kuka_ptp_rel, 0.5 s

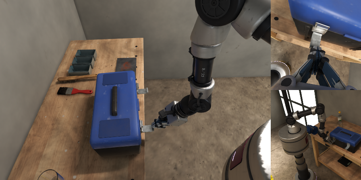R joints 3 68 122 149 40 -26, 456 60 110, 42 31 -85, 76 -64 14, 0. Torso joints 355. Camera 230 363 807, 49 -41 -77, -69 -72 -6

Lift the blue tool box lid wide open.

PTP_REL {A1 7.00, A2 -7.12, A3 -7.68, A4 -30.71, A5 -8.59, A6 27.80}
GRIP(58.6)
